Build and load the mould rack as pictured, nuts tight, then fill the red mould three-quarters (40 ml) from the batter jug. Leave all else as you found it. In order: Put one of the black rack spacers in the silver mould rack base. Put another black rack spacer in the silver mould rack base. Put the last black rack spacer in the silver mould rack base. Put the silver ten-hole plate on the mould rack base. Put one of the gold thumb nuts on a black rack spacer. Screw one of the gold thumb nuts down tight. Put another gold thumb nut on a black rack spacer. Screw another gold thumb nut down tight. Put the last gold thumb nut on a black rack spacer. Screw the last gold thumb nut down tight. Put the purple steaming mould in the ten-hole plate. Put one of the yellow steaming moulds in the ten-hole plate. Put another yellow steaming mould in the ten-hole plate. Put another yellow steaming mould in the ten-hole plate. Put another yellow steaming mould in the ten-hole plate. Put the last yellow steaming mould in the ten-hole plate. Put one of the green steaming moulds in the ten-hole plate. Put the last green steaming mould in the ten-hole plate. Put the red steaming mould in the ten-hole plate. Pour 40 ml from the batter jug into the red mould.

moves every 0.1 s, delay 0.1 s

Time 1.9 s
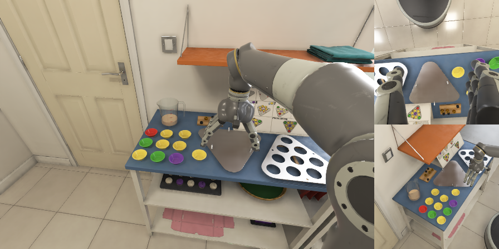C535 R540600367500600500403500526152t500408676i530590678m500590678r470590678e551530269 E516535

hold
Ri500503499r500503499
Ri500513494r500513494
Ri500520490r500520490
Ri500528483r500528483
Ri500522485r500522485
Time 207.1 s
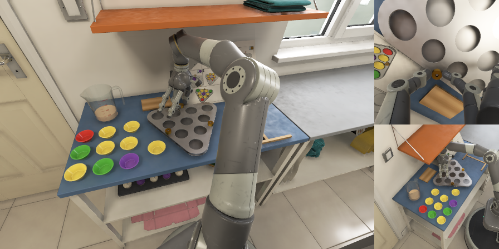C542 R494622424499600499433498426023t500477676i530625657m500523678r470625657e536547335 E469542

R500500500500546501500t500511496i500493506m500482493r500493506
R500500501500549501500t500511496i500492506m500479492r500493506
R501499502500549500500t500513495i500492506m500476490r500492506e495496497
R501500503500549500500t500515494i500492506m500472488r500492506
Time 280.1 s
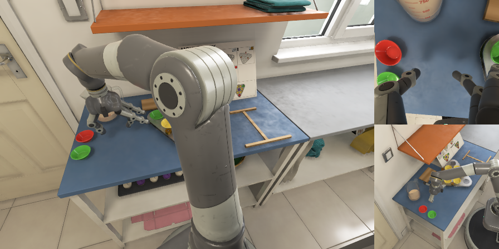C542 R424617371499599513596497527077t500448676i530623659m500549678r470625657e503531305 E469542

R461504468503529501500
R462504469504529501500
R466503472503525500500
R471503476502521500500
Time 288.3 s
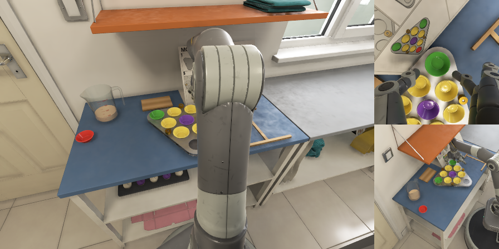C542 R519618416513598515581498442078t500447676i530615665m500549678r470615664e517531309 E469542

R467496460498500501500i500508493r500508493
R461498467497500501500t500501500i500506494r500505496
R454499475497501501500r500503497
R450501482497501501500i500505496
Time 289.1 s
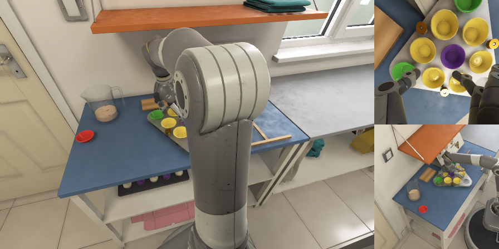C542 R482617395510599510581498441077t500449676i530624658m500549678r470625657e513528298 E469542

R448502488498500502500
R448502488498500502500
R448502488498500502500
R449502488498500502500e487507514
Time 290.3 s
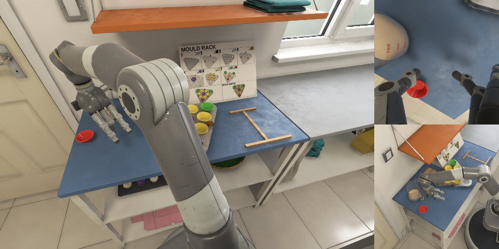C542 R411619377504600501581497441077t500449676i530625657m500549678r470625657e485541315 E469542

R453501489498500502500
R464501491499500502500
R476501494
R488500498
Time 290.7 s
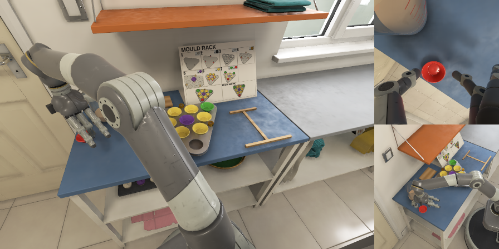C542 R394619372503600499580497441077t500449676i530625657m500549678r470625657e474548318 E469542

hold
hold
hold
R501507498
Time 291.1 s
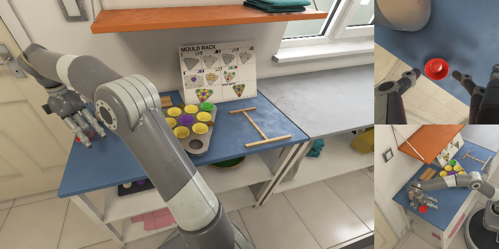C542 R393619372502600499580498441077t500449676i530625657m500549678r470625657e474549318 E469542

R501513497e504499503
R500515499
R501513500
R500507499
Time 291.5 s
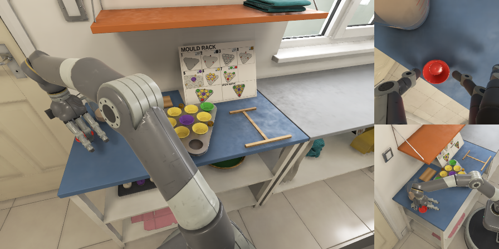C542 R394625372502600499580498441077t500449676i530625657m500549678r470625657e475548318 E469542

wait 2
Rt500505500m500495500
hold
Rt500505500m500495500
Rt500505500m500495500
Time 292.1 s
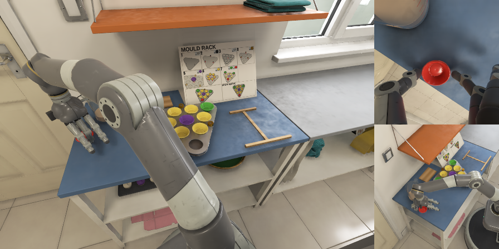C542 R394626371502600499580498441069t500452676i530625657m500545678r470625657e475548319 E469542

Rt500505500m500495500
Rt500501500m500498500r500500501
Rt500502499i500496503m500495499r500497503
Ri500494505r500494505
R501495500t500504499i500493506r500493506
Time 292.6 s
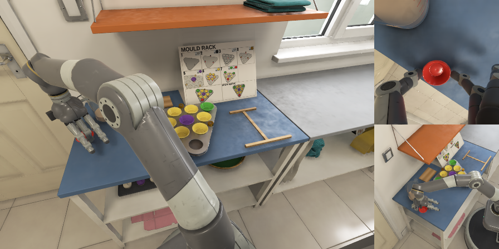C542 R394626371502600499580498441066t500454676i530621660m500543678r470622659e475548319 E469542

R502484500t500504500i500492506r500492506
R512480498500498500500i500493505r500493506
R528487494500496500500i500495504r500493505
R542494492500494500500i500496503
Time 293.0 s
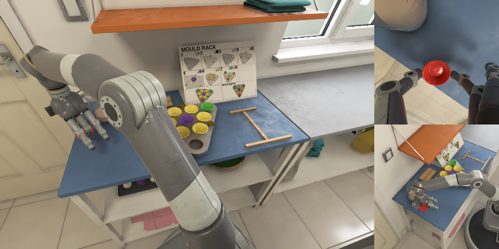C542 R400620370502600499582498443066t500454676i530614666m500543678r470614666e480544315 E469542

R549496491499493500500r500499501
R551497491499493500500i500498501r500499500
R552498491500493499500
R552498490500493499500r500500499
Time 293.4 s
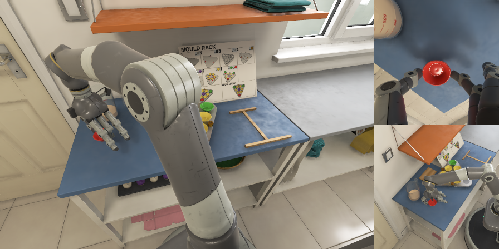C542 R422618367502600500588498453066t500454676i530611668m500543678r470610668e496533305 E469542

R552498490499493499500r500501500
R552498491499493499500
R551498491500493499500
R551497490500493499500
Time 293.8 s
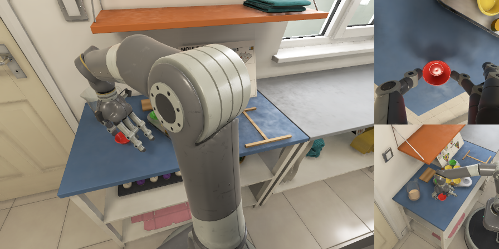C542 R442618363501600500592499461066t500454676i530611668m500543678r470612667e506528295 E469542

R552498490499493499500r500501499
R552498491499492499500
R552498492499492499500
R551499494500493499500r500499500
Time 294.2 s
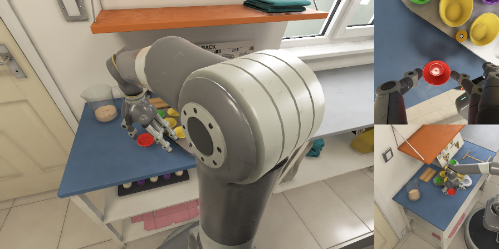C542 R465617359501600500596499473066t500454676i530611668m500543678r470612667e516525281 E469542

R552501498500493499500
R552502502499493498500
R552502505499493498500
R551503506500493499500
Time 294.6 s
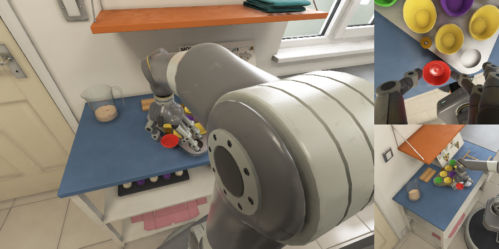C542 R488618359502600500599498484066t500454676i530611668m500543678r470611667e522525271 E469542

R549503507500494499500
R542503506500495499500
R530502504500496499500
R518501502500498499500
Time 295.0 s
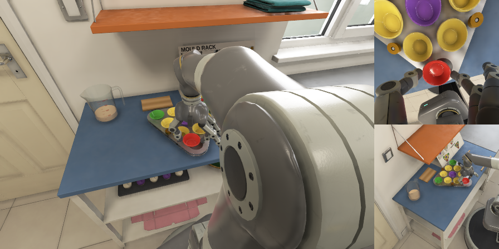C542 R509619362502600501600498493066t500454676i530611668m500543678r470611667e524525267 E469542

R507500501
hold
hold
hold
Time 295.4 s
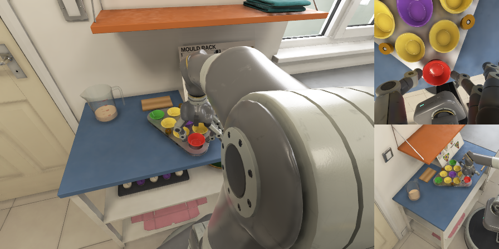C542 R511619362503600501600498494066t500454676i530611668m500543678r470611667e524525268 E469542

R499505501
R499509501
R499510501
R500508500
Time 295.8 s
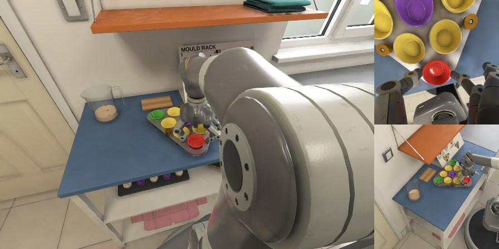C542 R510622363503600500600497494066t500454676i530611668m500543678r470611667e524525269 E469542

R500505500
Rt500502500m500496500
Rt500501500m500499500
Rt500499500m500501500
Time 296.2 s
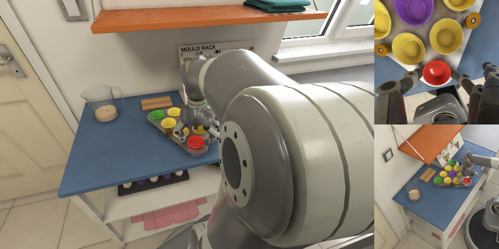C542 R510623363502600501600498494066t500455676i530611668m500544678r470611667e524525269 E469542

Rt500497500m500502500
Rt500496500m500503500
hold
Rt500496501
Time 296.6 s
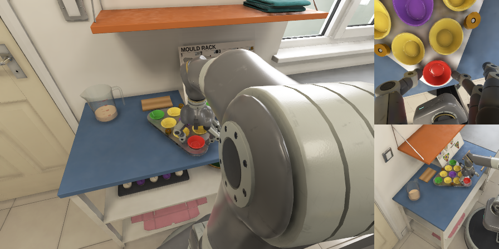C542 R510623363502600501600498494069t500454675i530611668m500546678r470611667e524525269 E469542

Rt500495501
R500501500
R499497500t500495501
R499492500t500495500
R500488500t500499500i500504497r500504497
R501489500i500509494r500509494
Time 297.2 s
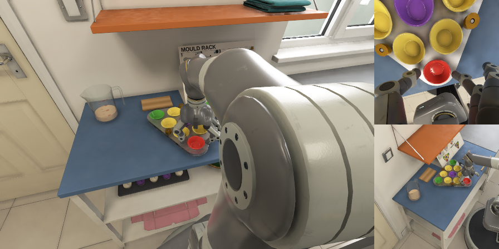C542 R510621363502600501600498494075t500449676i530611667m500547678r470611667e524525268 E469542

Rt500502500i500511492r500510493
R500499500i500508493r500509493
Ri500504496
Ri500504496r500503497
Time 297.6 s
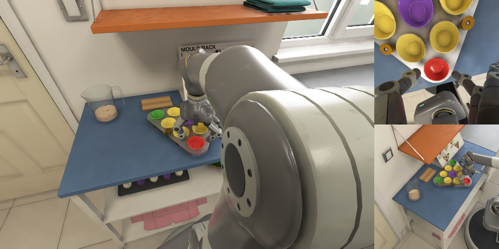C542 R510619363503600501600497494074t500450676i530621661m500547678r470622659e524525268 E469542

R500499500i500505496
R500496500r500501499e498496500
R500490500i500505496r500501499e498489500
R500483500i500502498e500482501
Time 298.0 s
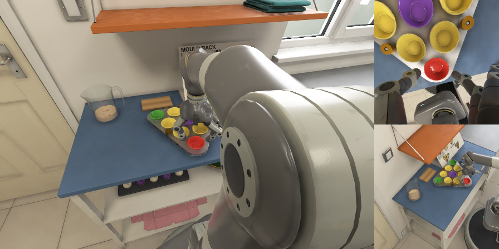C542 R510618363503600501600497494074t500450676i530624658m500547678r470624657e523524268 E469542

R500477500e500479500
R500472500i500501499e500479499
R500475500e500480500
R500480500e500480501
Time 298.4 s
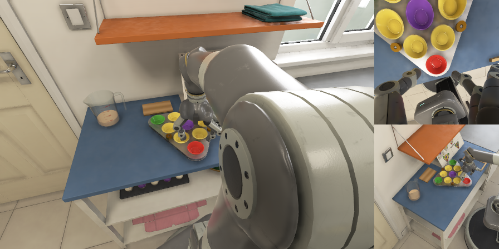C542 R510616363503600501600497494074t500450676i530623659m500547678r470624657e524524267 E469542

R500482500e500480501
R500480500e500480501
R500481500e500480501
R500480500e500480500
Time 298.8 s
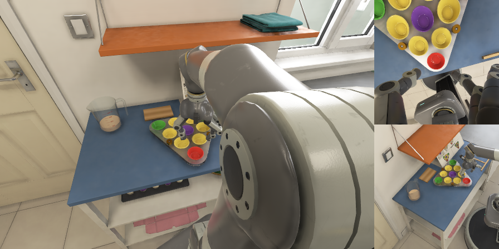C542 R510617363503600501600497494074t500450676i530623658m500547678r470624657e524525267 E469542

R500480500e500480500
R500481500e500480501
R500487500e500480502
R500494500e499487502
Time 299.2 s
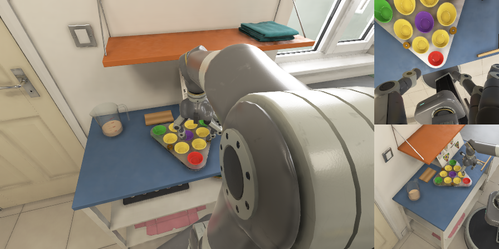C542 R510617363503600501600497494074t500450676i530623658m500547678r470624657e524524268 E469542

hold
hold
hold
R500499500
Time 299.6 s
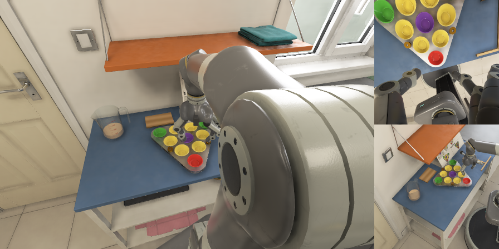C542 R510619363503600501600497494074t500450676i530623658m500547678r470624657e523525268 E469542

hold
Rt500496501i500499501m500505501r500497503
Rt500483504i500491507m500517503r500487510
Rt500469503i500478515m500526503r500475517
Rt500465499i500471517m500535499r500472517
Rt500472496i500477512m500524498r500478512
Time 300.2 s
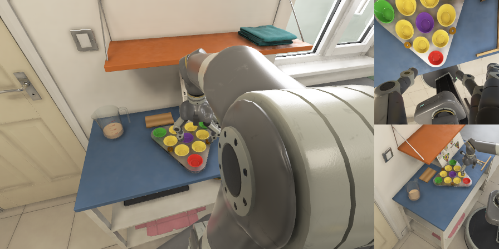C542 R510619363503600501600497494115t500430680i530609669m500568681r470608669e523525268 E469542

Rm500516497
Rt500492498i500495502m500507498
Rt500496499i500498501
R500499500500499500500t500501500i500496501m500499500r500496501
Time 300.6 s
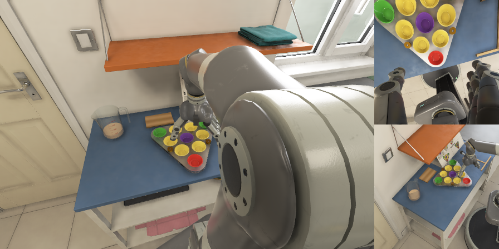C542 R510619363503600501600497494152t500409676i530592677m500589678r470591678e523525268 E469542

R493497500499495500500t500511500i500488501m500489500r500488501
R484494500499490500500t500504501i500498500m500499500r500499500
R473491500499484500500t500499499i500500499m500501499r500501499
R464487499498478500500t500501499i500497499m500497499r500497499
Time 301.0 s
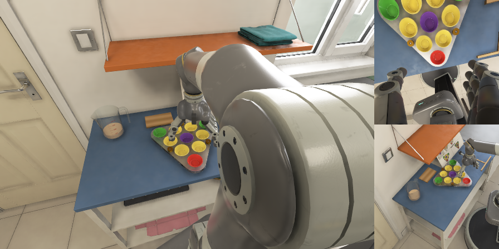C542 R507617363503600500600497502144t500415677i530583679m500582679r470583679e523525268 E469542

R456484500497473500500t500503499i500495500m500496500r500496500
R452483500497470500500i500495500m500495500r500496500
R451483499498470499500t500503500i500497500m500497500r500496500
R450482499498470499500t500503500
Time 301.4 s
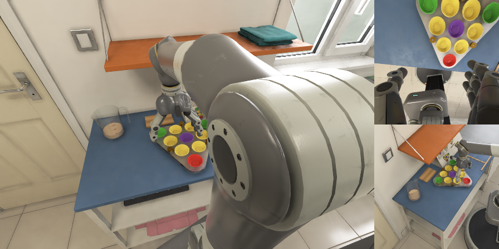C542 R486610362504600498589497546141t500416676i530580678m500581678r470582678e521524274 E469542

R450482499497470499500t500501500m500499500r500501500
R451483500497470499500r500500499
R451483499498469498500i500499500m500499500r500499500
R450483499498469498500t500502500i500498500
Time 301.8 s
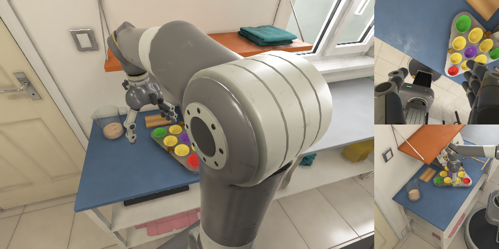C542 R464602361508600497559497581137t500418676i530578678m500578678r470579678e514525284 E469542

R450483500498470498500t500501500i500499500m500501500
R451484501499470498500t500501500i500501500m500501500
R454492509499469498500
R457503520499468498500
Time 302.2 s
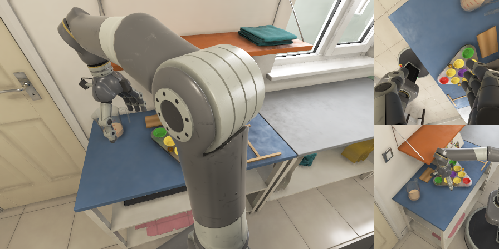C542 R445595361513599500521498598136t500419676i530577678m500579678r470578678e507527292 E469542

R463514531500469497500
R469520536501471498500
R471522538501472498500
R473523540501472498500
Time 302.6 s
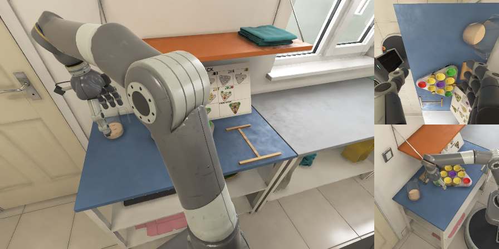C542 R426600374516599506468499595136t500419676i530578678m500579678r470578678e491536310 E469542

R472523539502472498500r500501500
R472522538503472499500
R472522538503472499500
R473523540503472499500
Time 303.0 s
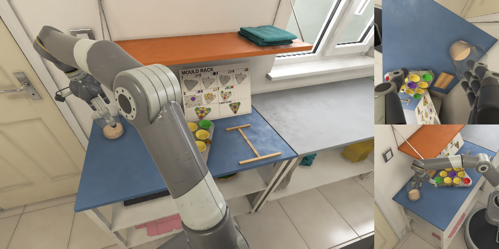C542 R415609389515598513435500576136t500419676i530578678m500579678r470579678e483544319 E469542

R475521537503474499500
R478518533503477499500
R483514525502482500500
R488510518502487500500
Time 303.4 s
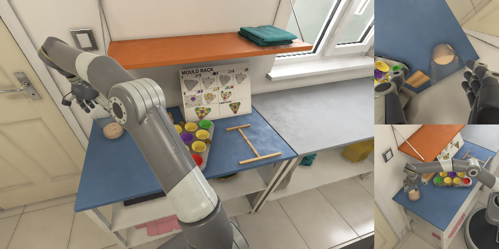C542 R402619405510597521409500542136t500419676i530578678m500579678r470579678e472559330 E469542

R494504511502493500500
R498501504
hold
hold
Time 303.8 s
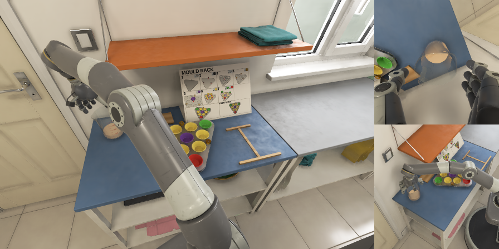C542 R400621409509597523406500534136t500419676i530578678m500579678r470579678e471561331 E469542

R502510502500503501500
R503520504500506501500
R503525506500505500500
R502524506
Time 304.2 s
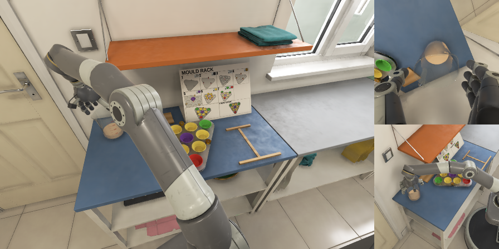C542 R400626410509597523408499539136t500419676i530578678m500579678r470579678e471562333 E469542

R502522506
R503519505
R502511503
hold
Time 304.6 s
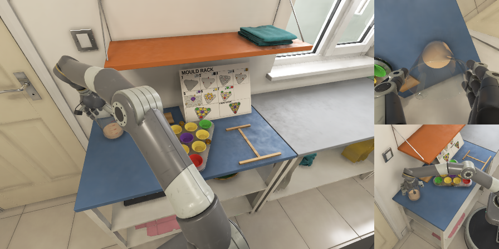C542 R401636412510597523408500539136t500419676i530578678m500579678r470579678e471564334 E469542

R500500499
Rt500504500i500496500m500497500r500497500
Ri500495500m500496500r500496500
Rt500504500m500496500r500496500
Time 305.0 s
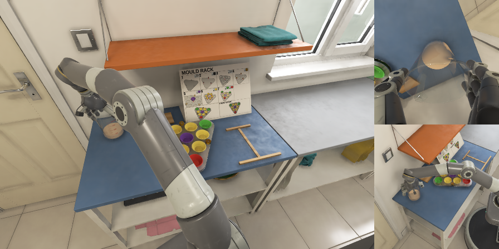C542 R401636412509597523408500539130t500422676i530575678m500576678r470576678e472563334 E469542

Ri500495500m500496500r500496500
Rt500502500i500495500m500496500r500496500
Rt500502499i500495500m500496500r500496500
Rt500503499i500495500m500496500r500496500
Rt500503499i500495500m500496500r500496500
Rt500503500i500495500m500496500r500496500
Rt500504500i500495500m500496500r500496500
Rt500504500i500495500m500495500r500496500
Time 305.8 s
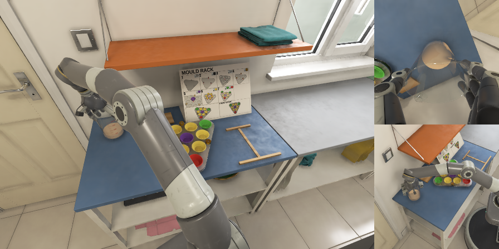C542 R401636412509597523408500539116t500428676i530564678m500567678r470567678e472563334 E469542

Rt500504500i500495500m500495500r500496500
Rt500504500i500495500m500495500r500496500
Rt500504500i500495500m500501500r500495500
Rt500499500i500499500m500501500r500495500
Rt500499500r500495500
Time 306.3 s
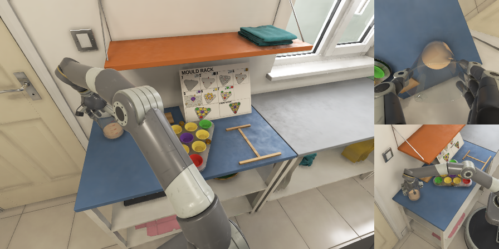C542 R401636412509597523408500539111t500431676i530560678m500566678r470562678e472563334 E469542

Rr500495500
Rr500495500
Rr500499500
Rt500515501i500494501m500494501r500495500
Rt500527500i500488500m500488501r500489500
Rt500536498i500482499m500482500r500483499
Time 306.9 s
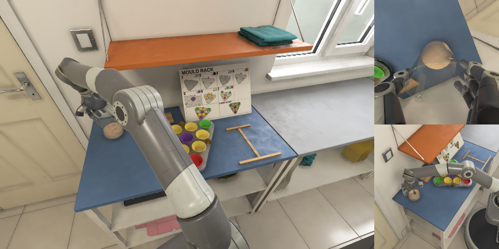C542 R401636412509597523408499539109t500433676i530560678m500565678r470558678e472563334 E469542

R501498500t500532498i500481499r500482499
R504492499501501499500i500480499m500481500r500481499e504497500
R510485496502503498500t500531498
R523484490503506496500
